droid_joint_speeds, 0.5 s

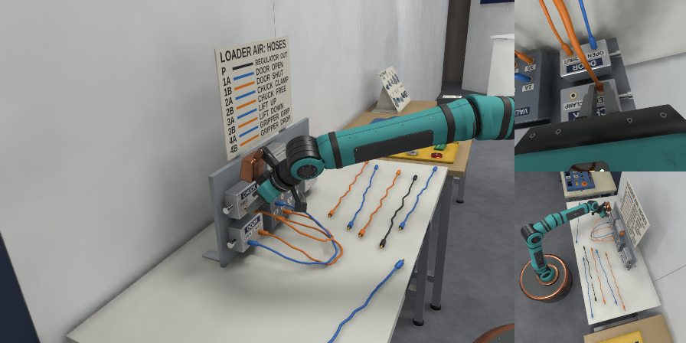R joints -39 9 92 -28 40 41, 754 467 174, 69 16 -71, -22 97 0, 13. Camera 63 1135 650, 66 -66 -36, -73 -68 -8

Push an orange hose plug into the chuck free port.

[0.02, 0.04, -0.05, 0.02, 0.00, -0.03, 1.00]
